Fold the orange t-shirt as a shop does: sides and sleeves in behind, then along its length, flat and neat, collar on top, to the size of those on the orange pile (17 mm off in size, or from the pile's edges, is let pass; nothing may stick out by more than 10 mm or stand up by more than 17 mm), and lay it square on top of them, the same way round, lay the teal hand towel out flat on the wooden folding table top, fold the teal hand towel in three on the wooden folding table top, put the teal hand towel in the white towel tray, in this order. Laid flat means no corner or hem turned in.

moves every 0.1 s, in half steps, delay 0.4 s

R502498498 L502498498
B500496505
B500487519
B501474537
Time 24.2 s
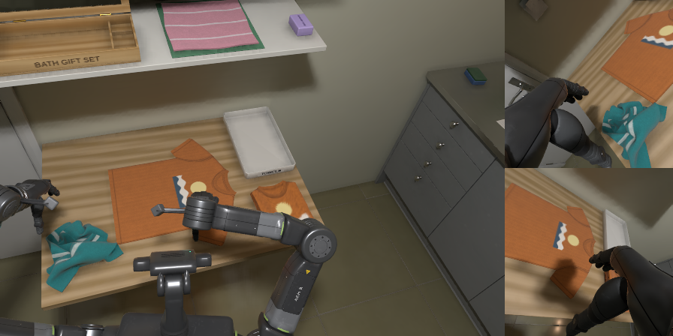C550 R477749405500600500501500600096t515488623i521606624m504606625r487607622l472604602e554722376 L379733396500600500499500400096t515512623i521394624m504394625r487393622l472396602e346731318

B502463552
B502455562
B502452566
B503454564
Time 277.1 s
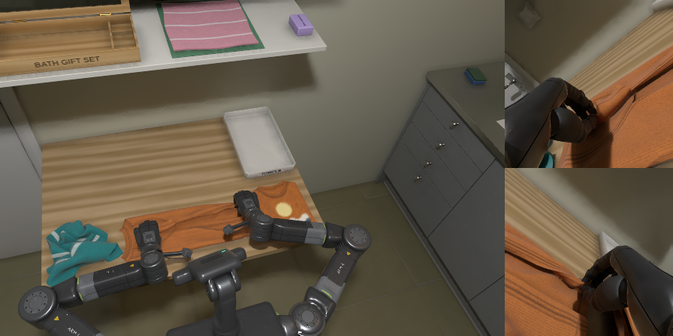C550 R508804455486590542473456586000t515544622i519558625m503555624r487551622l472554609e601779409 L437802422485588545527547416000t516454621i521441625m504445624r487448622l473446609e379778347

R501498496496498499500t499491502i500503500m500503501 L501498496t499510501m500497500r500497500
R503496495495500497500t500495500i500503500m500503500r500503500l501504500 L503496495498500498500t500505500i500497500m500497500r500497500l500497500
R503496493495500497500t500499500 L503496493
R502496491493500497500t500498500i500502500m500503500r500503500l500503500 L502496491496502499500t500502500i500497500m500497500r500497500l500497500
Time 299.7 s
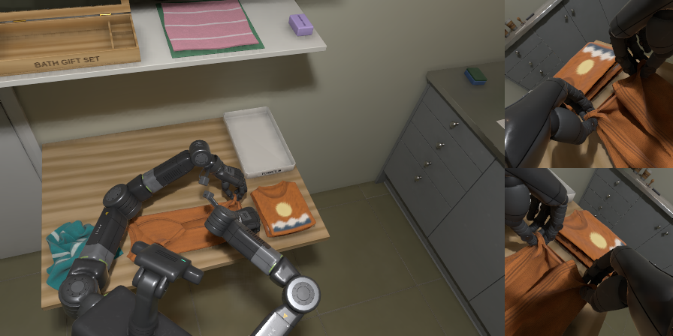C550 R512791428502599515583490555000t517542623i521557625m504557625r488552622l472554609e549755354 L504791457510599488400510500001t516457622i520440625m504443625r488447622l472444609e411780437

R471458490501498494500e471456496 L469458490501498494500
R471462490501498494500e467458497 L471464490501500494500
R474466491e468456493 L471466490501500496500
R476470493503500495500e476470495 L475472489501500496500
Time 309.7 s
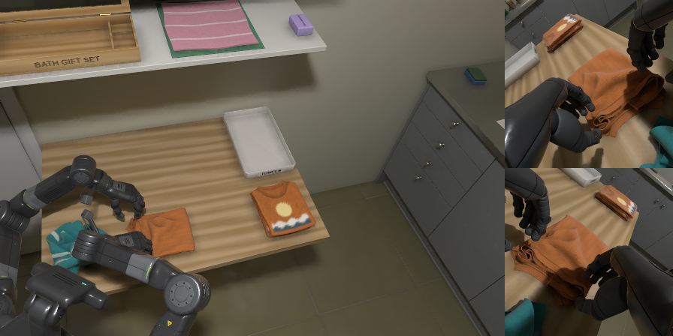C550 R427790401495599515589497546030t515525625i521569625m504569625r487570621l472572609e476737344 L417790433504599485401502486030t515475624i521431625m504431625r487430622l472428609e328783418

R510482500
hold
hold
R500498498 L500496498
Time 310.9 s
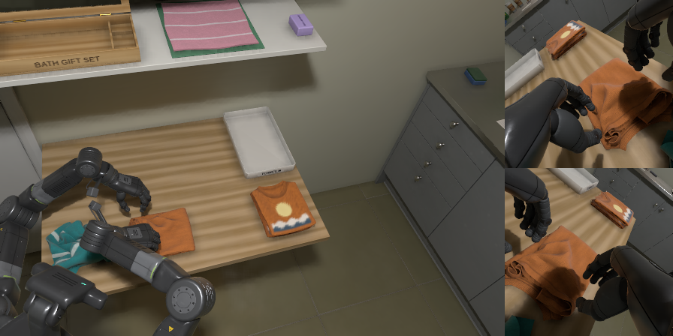C550 R434783403495599514588498548031t515524625i521569625m504570625r487570621l472572609e479732339 L423784434503599485401502488030t515476624i521430625m504430625r487430622l472428609e336779420

R540530514496488499500 L522530495504510501500
R533534511498490500500 L515532495504508501500
R524538509 L511532496
R517542504500498500500 L509532494
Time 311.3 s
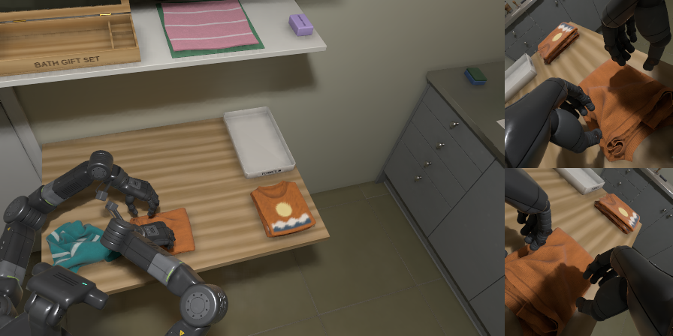C550 R444787407494599511584499554031t515524625i521569625m504570625r487570621l472572609e486736337 L429789434501599488400500496030t515476624i521430625m504430625r487430622l472428609e341781420

R511540504 L507528494
R507530503 L503520495
L502508498
hold
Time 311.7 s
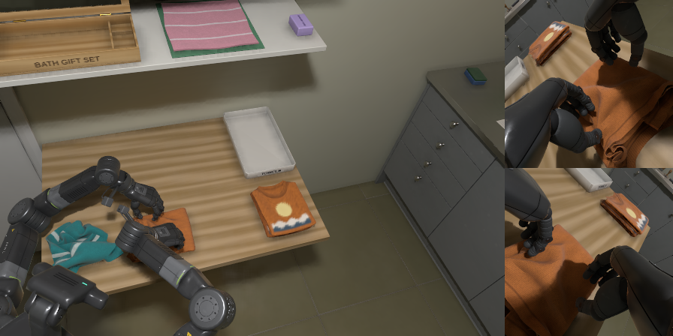C550 R450793409493599509581501559031t515524625i521569625m504570625r487570621l472572609e492740336 L431794434500599490400500500030t515476624i521430625m504430625r487430622l472428609e343783420

hold
hold
hold
R502500498 L502500498
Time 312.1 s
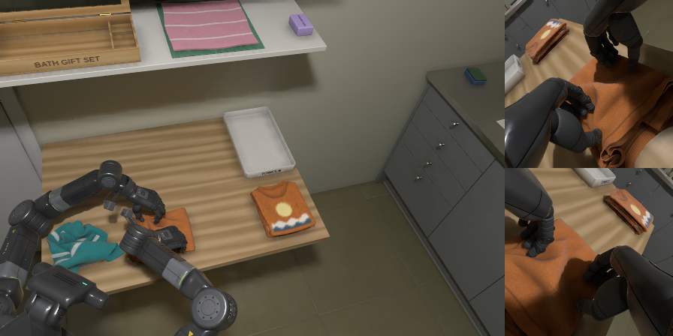C550 R451800410493599508581500559031t515524625i521569625m504570625r487570621l472572609e493744337 L432799433500599490400500500030t515476624i521430625m504430625r487430622l472428609e343786420

R501504496 L502504498
R501508496 L499506496
R502508498 L499508496
R500508498 L500508498
R500508498 L502508498
R499508496 L500508498
R501508496 L500508498
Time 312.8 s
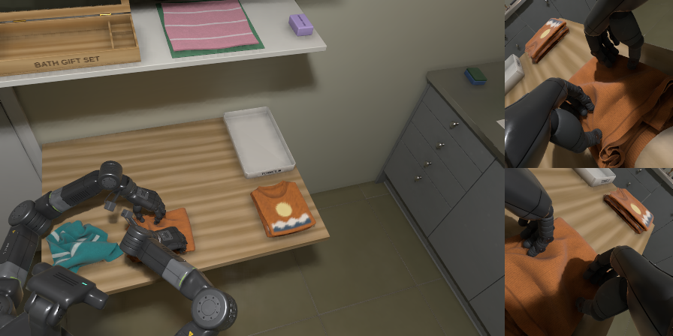C550 R452801410493599508581500559031t515524625i521569625m504570625r487570621l472572609e493744337 L432800433500599490400500500030t515476624i521430625m504430625r487430622l472428609e343786420

R501508496 L500508498
R502508498 L501508496
R502508498 L501510496
R500496498t500499500m500501500 L500496498t500501500
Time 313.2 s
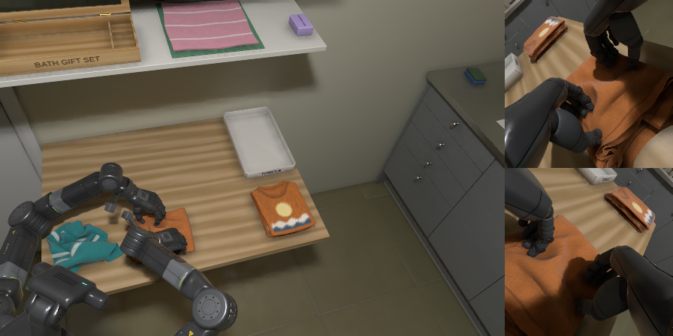C550 R452803410493599508581500559030t515524625i521569625m504570625r487570621l472572609e493745338 L432802433500599490400500500030t515476624i521430625m504430625r487430622l472428609e342787420

Lm500499501
L500494498t499501500
hold
hold
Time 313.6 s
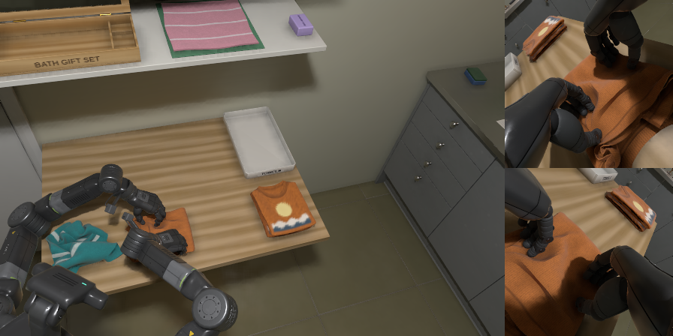C550 R452804410494599509581500559030t515524624i521569625m504569625r487570621l472572609e493746338 L433803433500599490400500500030t515475624i521430625m504431625r487430622l472428609e342788420

Rm499501500
hold
Rt500499500
L502500498
R502500498m500501501 Lm500500501
Ri500501500 Lt500501501
L499500496
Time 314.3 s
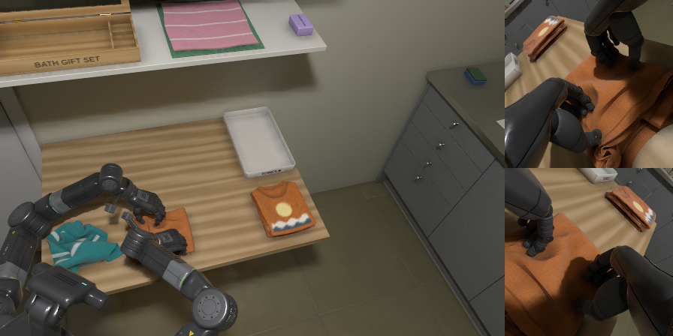C550 R452804410493599508581500559031t515524624i521569625m504570625r487570621l472572609e493745338 L432803433500599490400500500031t515476624i521430625m504430625r487430622l472428609e342788420

R500500498m501501500 L498500498
L496500501m500499500
L495500503
Ri499500500 L493502504t501501500
L493502504498498500500t501501499
L493500506
R500500498 L493500506
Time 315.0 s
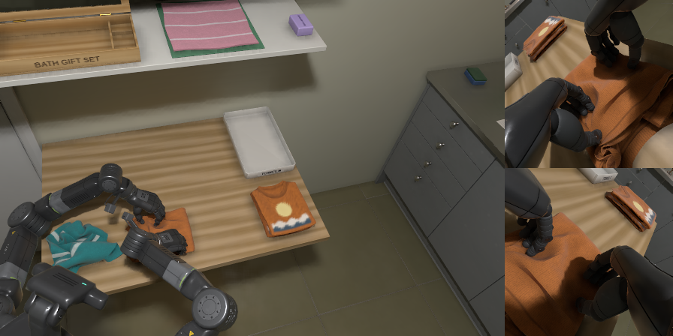C550 R452804410493599508581500559031t515524624i521570625m504570625r487570621l472572609e493746338 L432803434500599490400500500031t515476625i521430625m504430626r487430622l472428609e342788420

L493500506500500500500
L495500503
R502500498i501501501m499500501 L495500503t500498500m500502499r500504500l500504500
L495500503t500493499i500503500m500503499r500505500l500505500
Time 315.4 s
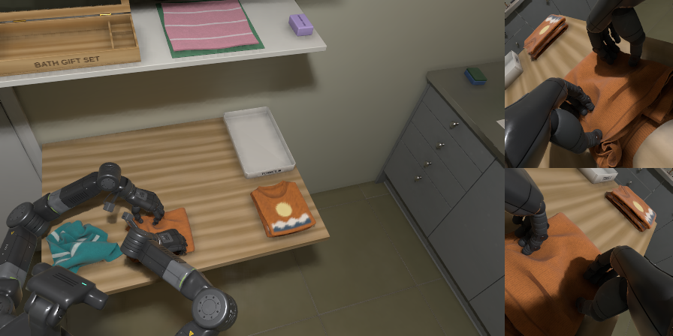C550 R452804410493599508581500559031t515524624i520570625m504570625r487570621l472572609e493746338 L431803435500599489400500500032t516477624i521430625m504430626r487430622l472428609e341788420

L493500506t500490498i499505499m500504499
L493500506r500503500l500503500
Rm500501500 L493500504t500497500r500503500
L495500503t500502501i500501500l500502500
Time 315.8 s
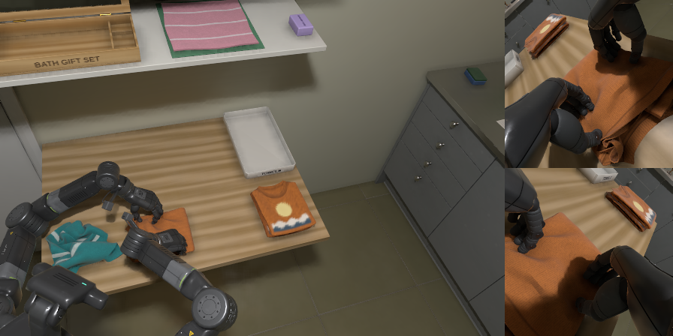C550 R452804410493599508581500559031t515524624i521570626m504570625r487570621l472572609e493746338 L430803436500599489400500500030t516476624i521430625m504430625r487432622l472430609e340789419

Ri500500499 Lt499504501
Lr500501500l500502500
Lt499503501r500501500
Rt500498500 Li500500501
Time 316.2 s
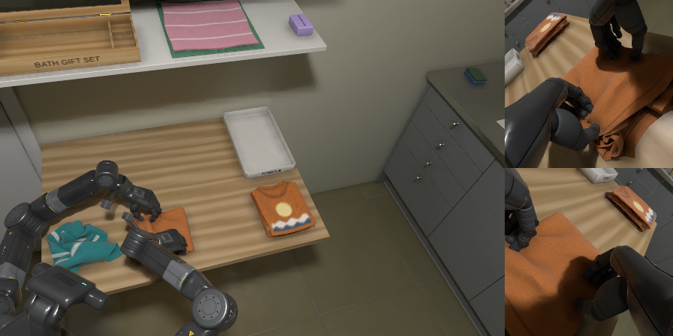C550 R452804410493599508581500559031t515524624i521570626m504570626r487570621l472572609e493746338 L428804437500599489400500500019t516467622i521433624m504433625r487436622l472434609e339789419

Lt500502501
Lr500501500
Li500501500m500502501l501501500
Lr500501500
Rt501499500 Lm500502500r500501500
Ri500501501 Lt500499500i500502500r500502500l500501500
Rm501501500
Rt500500501
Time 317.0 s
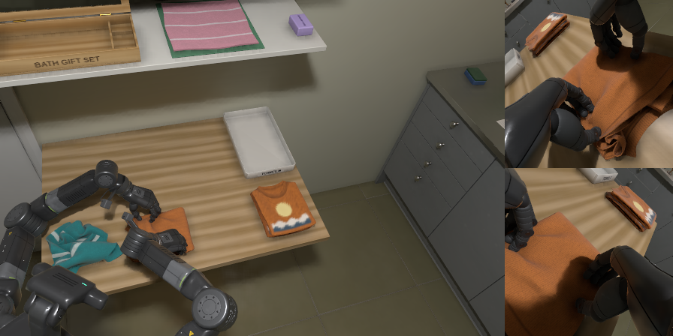C550 R452804410493599508581500559032t515523624i521570625m504570625r487570621l472572609e493746338 L428804437500599489400500500024t515472624i521433626m504433625r488439622l472437609e339789419

Lm500502500l500501500
R500498498t500499501i500501500m500502501r500501500
R500492498 L500494498t499501500m500501500r500498500l500499500
R500486498t499498500 L500488498t499502500i500499500m500499500r500494500l500494500
R499480496m499502500 L500480498t499503500i500498500m500497500r500491500l500492500
R499476496t499499500i500499500m499501500 L500476498502500502500t500502500r500494500
R499472494t500501500m500499500 L500472498t500503500i500497500m500497500r500495500l500495500
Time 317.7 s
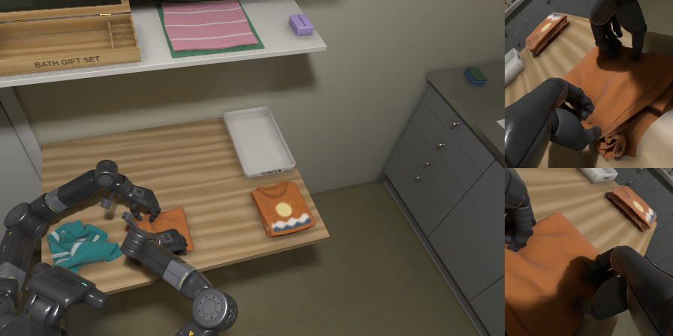C550 R451804410493599508581500559032t516524625i521570626m505570625r487571621l472572609e493746338 L428804437500599489400500500022t516471624i521434626m504435626r488441622l473439609e339789419

R497472495502502498500t500500499i500500499m500499500l500501500 L499472496t500501500i500499500r500498500
R494474493i500501500 L499474496t500503500i500497500m500497500r500497500l500496500
R490474494500504500500t500499500i500502500m500501500r500502500l500502500 L499474496500498500500t500502500i500499500m500498500l500498500
R484474491500506500500t500498500i500502500m500502499l500502500 L495476495500496498500t500504500i500497500m500497500r500496500l500497500
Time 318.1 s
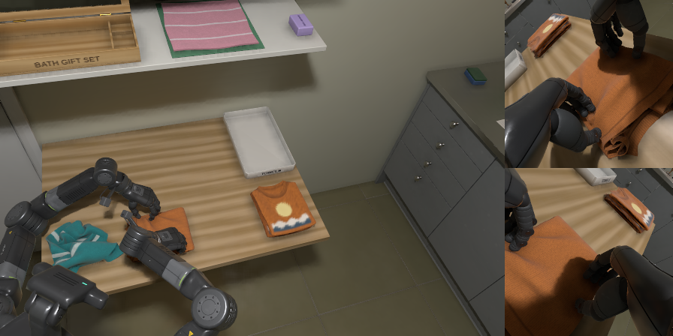C550 R451801410493599508581501559034t515522625i521571626m504572626r487571621l472572609e493744338 L428801438500599489400500500027t515474624i521432626m504433626r488433622l473431609e340787420

R477474489502506500500t500497500i500503500m500503500r500503500l500503500 L492474493500494498500t500502500i500499500r500498500
R466478487502506500500l500503500 L488476492500494498500t500504500i500496500m500497500r500497500l500496500
R462478484502506500500t500498500i500503500m500502500r500502500 L486476491500494500500t500502500i500498500m500499500r500499500l500498500
R457480483502506500500t500498500m500502500r500502500l500502500 L484480491500494500500t500504500i500496500m500497500r500497500l500497500
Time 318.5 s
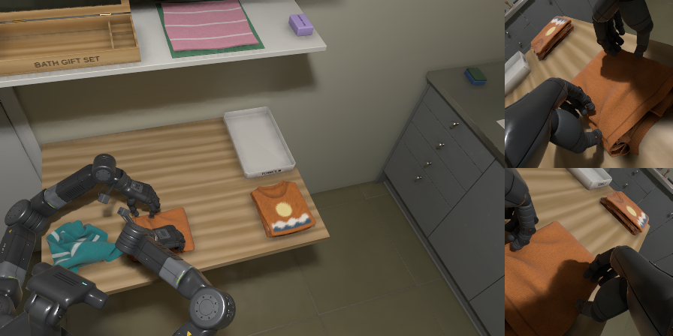C550 R450796409494599509582500557035t515522624i521571625m504572626r487572621l472574609e492742337 L427796438500599490400500499032t515477624i521429626m504429626r487429622l472427609e340785420

R453482480502506500500t500498500i500502500m500502500r500502500l500502500 L481482490498494498500t500502500i500499500m500498500r500498500l500499500
R453484480t500497500i500502500m500503500r500503500l500503500 L481484490498494498500t500503500i500497500m500496500r500496500l500497500
R453486482500504500500i500502500 L481486490i500499500m500498500r500498500l500498500
R458488485500504500500t500498500i500502500m500502500r500502500l500502500 L484488491500496500500t501503500i500497500m500498500r500497500l500497500
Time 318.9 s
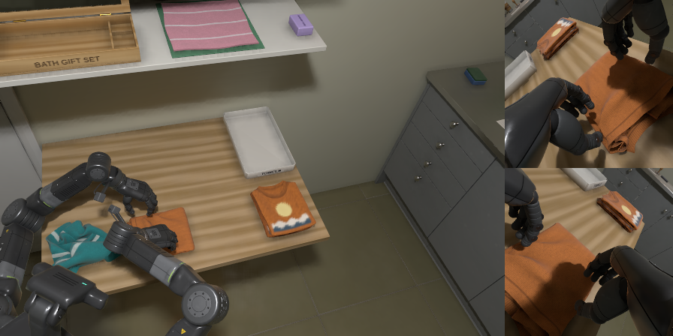C550 R443792407495599510584499554040t515519624i521575625m504574625r487575622l472577609e487739339 L425792437501599489400501495039t515480624i521426626m504427626r487426622l472423610e339784420

R464492485500504500500 L486490491500496500500
R479494488 Lr500499500
R490496494
hold
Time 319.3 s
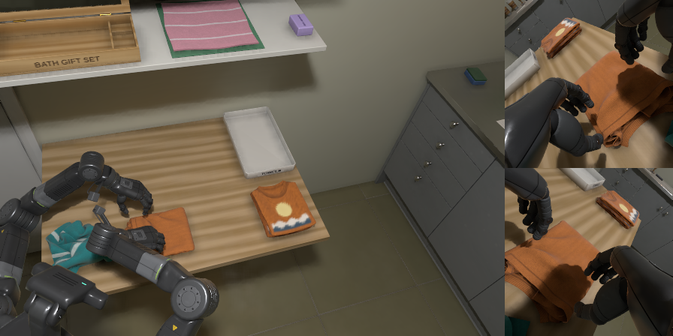C550 R434789403496599511586498551046t515517624i521577625m504578625r487578621l472580609e481736341 L422789435502599488400502492045t514483624i521423626m504423626r487423622l472421610e335783419

R502498498
hold
R500500498502500500500
R498502502 L503498493500504498500
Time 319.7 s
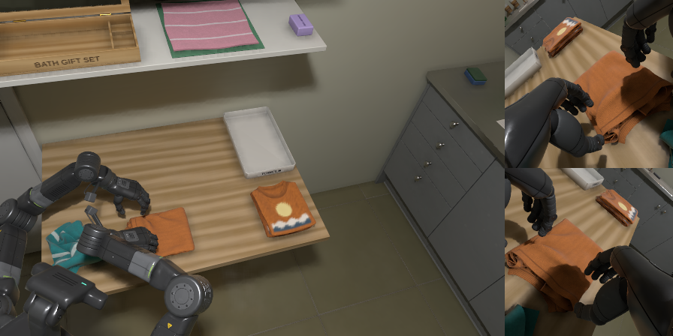C550 R430788402496599511587498550047t514516624i521578625m504578625r487578621l472581609e477735342 L420788434503599488401502490048t515485624i521422626m504422626r487421622l472419610e333783419

R497506505503498497500t501498500i500502500m500502500r500502500l500502500 L504500491501506496500t500501500i500499499m500498499r500499500l500499500
R498510509505496495500 L506504489501508494500
R497512507505494493500t500496500i500503500m500503500r500503500l500503500 L504506489501508494500t500503500i500498500m500497500r500497500l500498500
R497514507505494493500 L506508489498510492500t500502500r500498500
R497514505505494495500t500496500i500504500m500503500r500503500l500503500 L504512491500512492500t500503500i500497500m500497500r500497500l500497500
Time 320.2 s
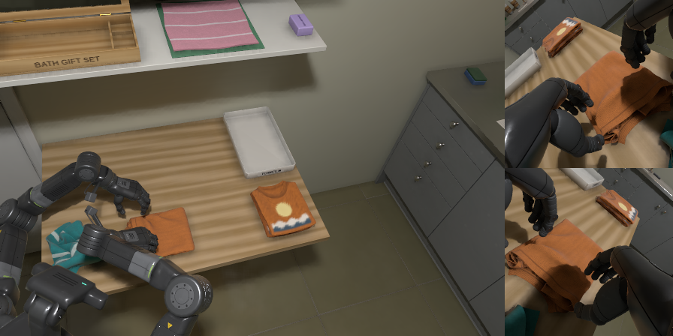C550 R430788402496599512587498550047t514516624i521578625m504578625r487578621l472581609e477735342 L420788434503599488400502491048t515485624i521422626m504422626r487421622l472419610e333783419

R497516503505496495500i500503500 L505516493500512492500m500498500
R498516500505496495500r500502500 L503516493501510494500t500502500i500498500m500498500r500498500l500498500
R500518498 L501516496499508496500
R502518498 L499518496499506496500t500501500
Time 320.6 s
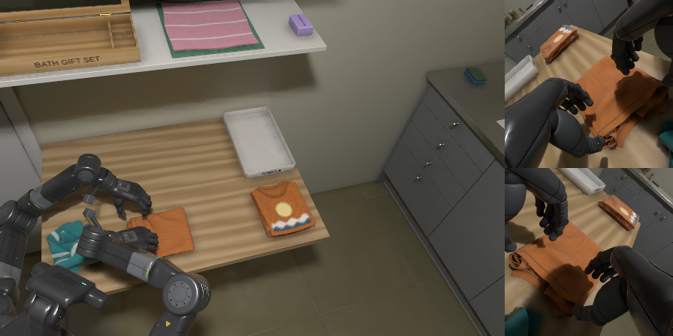C550 R430791404500599514585493553054t515512624i521581625m504581625r487581621l472584609e476736344 L421790433507599488400506496052t515487624i521420625m504419625r487419622l472417610e333785419

R502518498e500518510 L502520498
R500514498e504524511 L502520498
R500512498e507528513 L500520498e493504497
R502510498e504526511 L500516498
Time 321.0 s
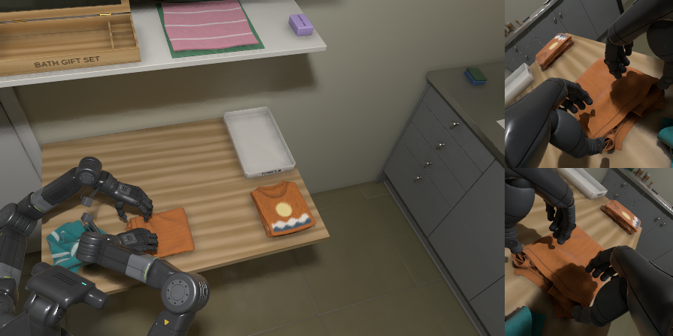C550 R429794405502598517583488555058t515510624i521583625m504583625r487584621l472586609e475737345 L422793432510599487401511503057t515489624i522417625m504417625r487417622l472414610e332788418

hold
hold
hold
hold
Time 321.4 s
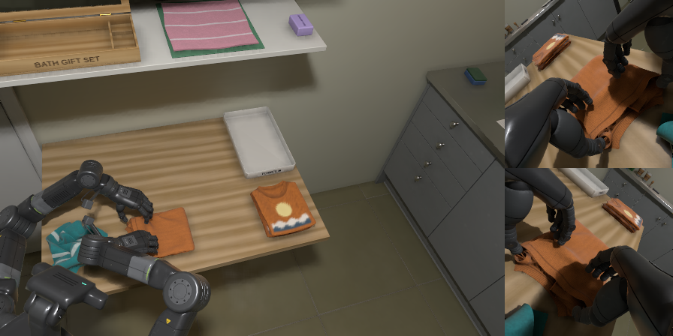C550 R429798405502599517583489555058t515510624i521584625m504583625r487584621l472586609e476741346 L422798432511599487401512505057t515489624i522417625m504417625r487417622l472414610e330790417

hold
R502502498 L502502498
R502506498 L501506496
R500508498 L501508496
R500508498 L500508498
R500508498 L500508498
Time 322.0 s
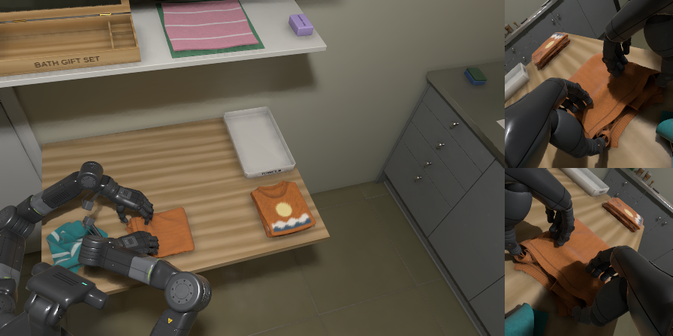C550 R429799405502599517583488555058t515510624i521584625m504583625r487584621l472586609e476742347 L422799432511599487401512505057t515489624i522417625m504417625r487417622l472414610e329790417

R501510496 L502508498
R499510496 L502508498
R500508498 L502508498
R500508498 L500510498
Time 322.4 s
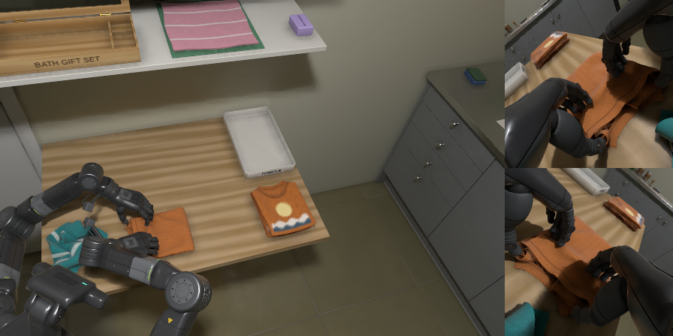C550 R429800405502598517583489555058t515510624i521584625m504583625r487584621l472586609e476743347 L422800432511599487401512505057t515489624i522417625m504417625r487417622l472414610e329791417

R502508498 L500510498
R502508498 L500510498
R500508498e502520508 L502508498
R500508498e506528509 L502508498i499499500
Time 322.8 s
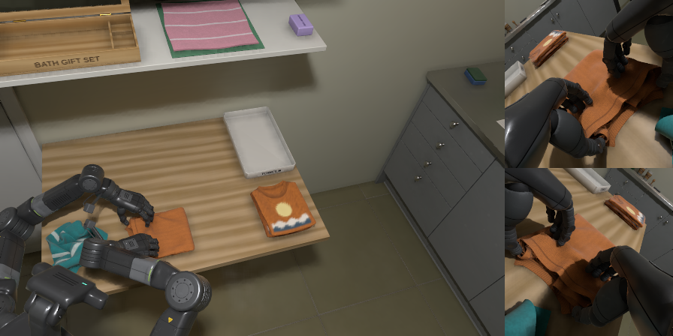C550 R429802405502599517583489555058t515510624i521584625m504583625r487584621l472586609e476744348 L422802432511599487401512505057t515489624i522417625m504417625r487417622l472414610e329792416

R502498498e496498501 L502498498
Re495488497
R502494498
R500498498m500501500
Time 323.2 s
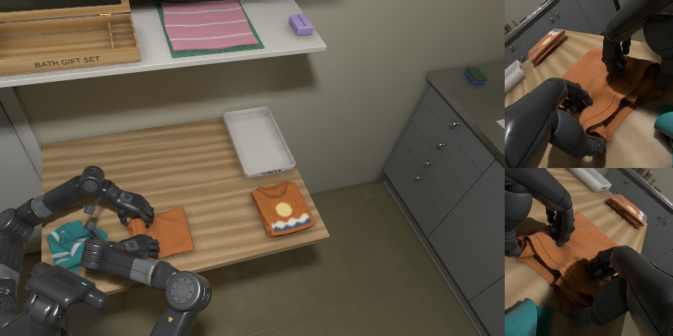C550 R429804405502598517583488555058t515510624i521584625m504583625r487584621l472586609e477745348 L422804432511598487401512505058t515490624i522417625m504417625r487416622l472414610e328793416

Lr500499500
Lm500499500
hold
R500500498 Lr501500500
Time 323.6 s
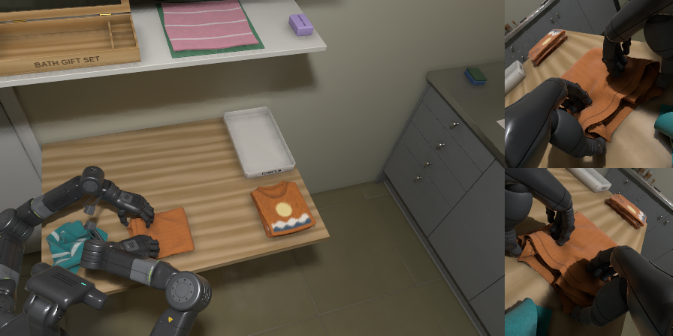C550 R429804405503598517583488555058t515510624i521584625m504583625r487584621l472586609e477745348 L422804432511598487401512505058t515490624i521416625m504417625r487416622l472414610e328793416

R500502498 L501502496
R502504498 L501504496m500500501
R502506498 Li501500500
L502504498500500502500
R500504500t500502500i500498500m500499500r500498500l501499500 L502506498t500498500i500501500m500501500r499502500
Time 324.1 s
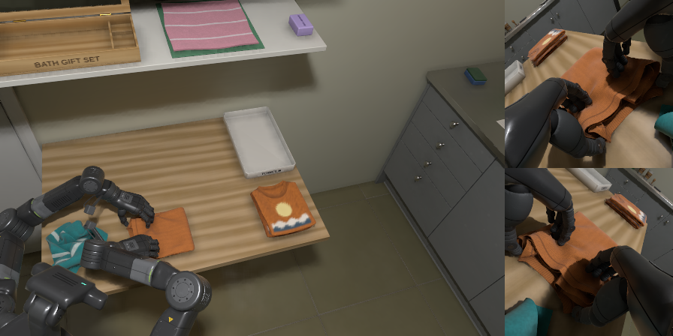C550 R429804405502598517583488555059t515510624i521584625m504584625r487584621l472586609e476745348 L422804432511598487401512505058t515490624i521416625m504416625r488416622l472414610e328793416

Rt500506500i500497500r500494500l501494500 Lt500495500i500502500r499506500l501506500
R502504500t501513499i500494500m500497500 Lt501488500i500506500m500503500
Rt501518498i499491499m500495499r500495500 L499506496t501484498i500508499m500505499r500505500
R502504498t501512499m500495500r500496500l500497500 L499506496t500490499m500505500r500505500l500503499
R500504498t500504500i500495500m500495501r500494500l500495500 L499506496t500496499i500504500m500506500r500507500l500505500
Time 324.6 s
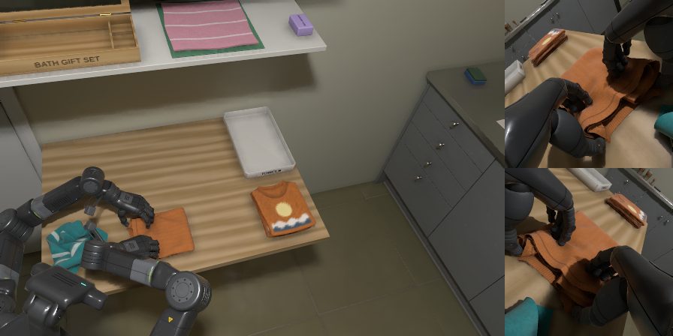C550 R429805405503598517583488555059t515510624i521583625m504583625r487584621l472586609e476746349 L422805432511599487401512504058t515489624i521417625m504417625r488416622l472414610e328793416

Rt499499501m500495501r500493500l500494500 Lt499501500r500507500l499505500
R497506497498500500500t499498500r500494500l500495500 L498508498t499503500l500504500
Rt500499500m500496500r500495500 L498508498r500504500
Rt500498500i500501500m500497500r500498500l499500500 Lt500503501i500499500r500501500l500499500
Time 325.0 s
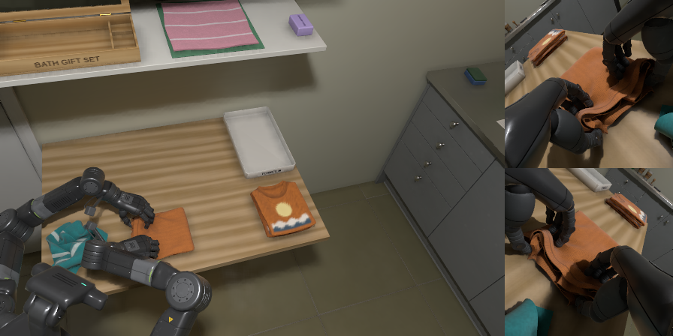C550 R430805406503598517583488554039t516524623i521576625m504580624r487579621l473580609e476746349 L423805431512599487401512505040t516476624i521423625m504419624r487421622l473420610e328794416

R499506496t500494501i500503500m500500501r500503500l500505500 Lt500505501i500497500m500500501r500497500l500495500
Rt499491501i500505500m500502501r500507500l500508500 Lt500507501i500496500m500499501r500494500l500492500
Rt499491500i500505500r500507500l500508500 Lt500506500i500496500r500494500
Rt499492500i500504500m500502500r500506500 Li500496500m500499500r500494500
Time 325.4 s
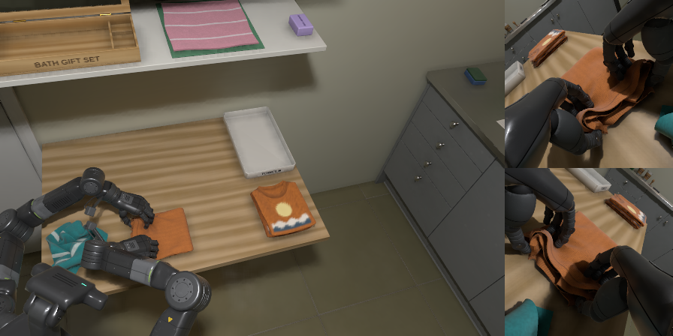C550 R430805406503598517583487554037t515524623i521574625m504577625r487573622l473573609e476746349 L423805431512598488401513505039t515478623i521425625m504422624r487427622l473427609e328794416

Rt500493500i500503500r500504500 Lm500500501
Rt500494500r500503500 Li499497500
R502504498t500497501i500499500m500500501r500499500 Lt500499500i499500500r501500500l500501500
Rt500503500r500495500l500495500 Lt500497500i500501500r500504500l500504500
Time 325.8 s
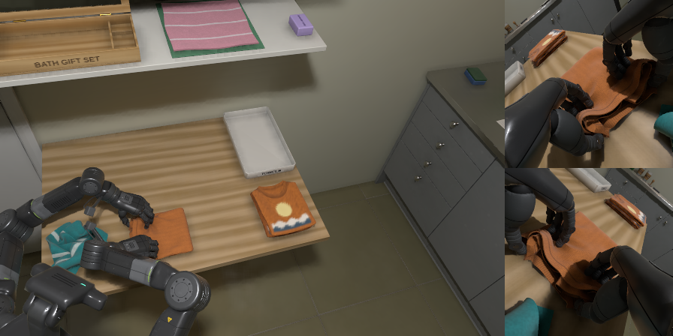C550 R429805406503598517583488554045t515519624i521578625m504579625r487578622l472580610e476746349 L422805431512598488401513505048t515484624i521422625m504420625r487422622l473419609e328794416

R500506498t500510499i500495500m500498500r500494500 Lt501490499i500505500m500502500r500505500
Rt501517498i500492500m500497500 Lt501483498i500508500m500504500l500503500
Rt501517497i500491499m500495500r500497500l500497500 Lt501481497i500510499m500505500r500504500l500502500
Rt501514497i500491499m500494500r500495500l500496500 L499508496t501485497i500510499m500507500r500505500l500504500
Rt500506499i500494499m500494500r500494500l500495500 Lt500494499i500507499r500506500l500505500
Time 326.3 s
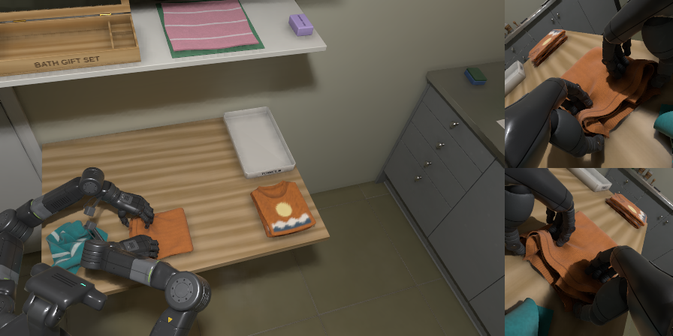C550 R429805406503599517583488554049t516515624i521580625m504579625r488580622l472582610e476746349 L422805431512598488401513505050t515485624i521421625m504419625r488420622l473419609e328794416

Rt499499501i500497500r500494500l500495500 Lt499501501i500503500m500506500r500507500l500506500
R499506496t499496502i500499500r500495500 Lt499503501l500505500
Rt499495501r500497500 Lt499504501r500503500l500502500
Rt499491502i500501501m500500501r500500499l500501500 Lt499507502i500498501m500498501r500500499l500498500
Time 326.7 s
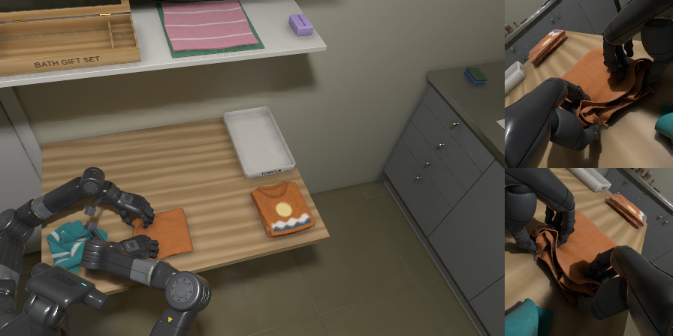C550 R430805406503598517583488554025t517534621i521571625m504576624r488575622l472575610e476746349 L423805431512598488401513505024t516465622i521430625m504423624r487425622l472424609e328794416

Rm500497501 Lt499510502m500505501
Lt499509501
Rt499499501m500501501r500498500 Lt500504500i500498500m499507501
Rt500504499i500497499m500499500r500496501l500497500 Lm499507500
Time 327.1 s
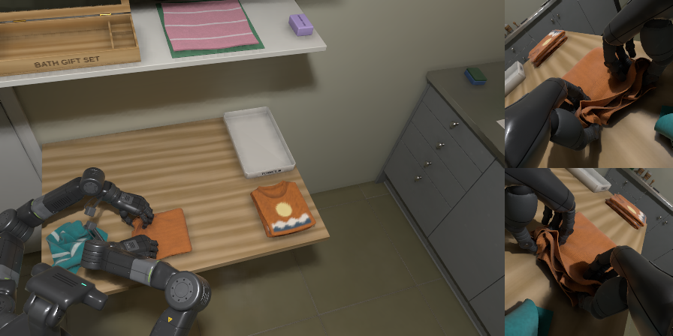C550 R430805406503598517583487554025t516532623i521569625m504573624r488570622l472571610e476746349 L423805431512598488401513505024t516468623i521432625m504426624r487430622l472430609e328794416

Rt500508499i500495499m500498500 Lt500499500m500508500r500500501
Rt500506499i500496499m500498500r500496500 Lt500497500i500501500m500503500r500503501l500503500
Rt500502500m500499500 Lt501493499i500504499m500502499r500505500l500505500
Rt500501500m500498500l501498500 L496508499t501488498i500507499m500504499
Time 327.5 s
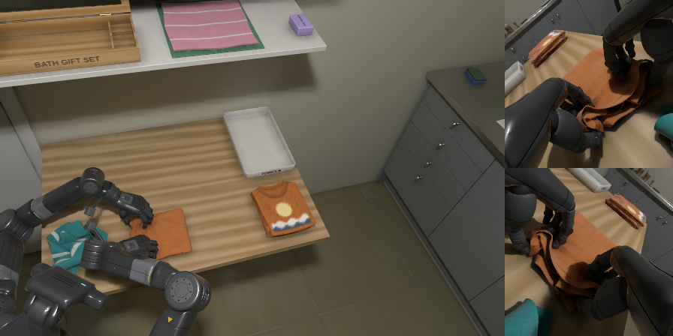C550 R430805406503598517583487554031t516526624i521570626m504574625r488571621l472572610e476746349 L423805431512598488401513505034t515478624i521431625m504426625r487429621l472428609e328794416

Rt500505498i500496499m500497500r500497500 Lt502482495i499510498m500506499
Rt500508498i500494499 L498508498t502480493i499512497m500508498r500503500l500501500
Rt501515495i499490498m500495500 Lt502480492i499512496m500509498r500504500l500502500
Rt502520492i499487497m500493499r500497499 Li500511497r500504500l500503500
